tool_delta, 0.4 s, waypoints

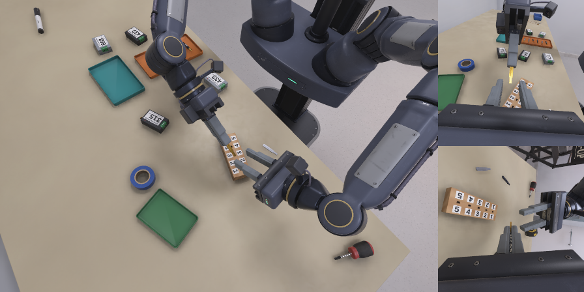R 36 497 270, 58 58 -57, 41 -82 -40, 2. L 85 501 223, -65 42 63, 70 0 71, 30. Camera 1430, 4 89 45, 100 -5 0

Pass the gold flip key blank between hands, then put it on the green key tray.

R500500500500500500498 L499499506500500500494
